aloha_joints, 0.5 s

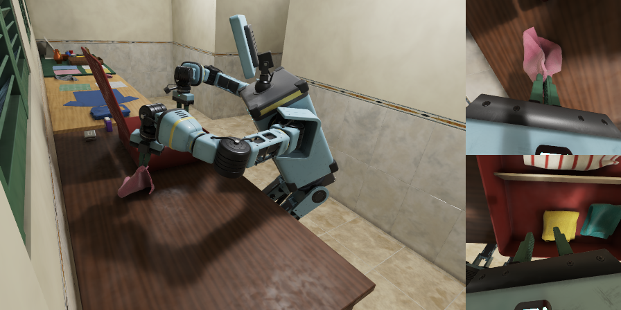R joints 136 39 -87 107 103 -95 28, 488 -155 190, 6 5 -100, 65 -76 0, 40. L joints 124 47 -81 90 88 -86 -61, 613 263 151, 25 -14 -96, -94 22 -28, 5. Torso joints 357. Base. Camera 431 1177 654, -14 -88 -45, -99 13 6
[2.167, 0.819, -1.413, 1.565, 1.538, -1.493, -1.059, 0.05, 2.371, 0.680, -1.512, 1.860, 1.794, -1.655, 0.496, 0.36, 0.357, 0.000, 0.000, 0.000]

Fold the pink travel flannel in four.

[2.234, 0.945, -1.314, 1.749, 1.535, -1.501, -0.901, 0.03, 2.371, 0.679, -1.512, 1.860, 1.794, -1.655, 0.496, 0.36, 0.357, 0.000, 0.000, 0.000]
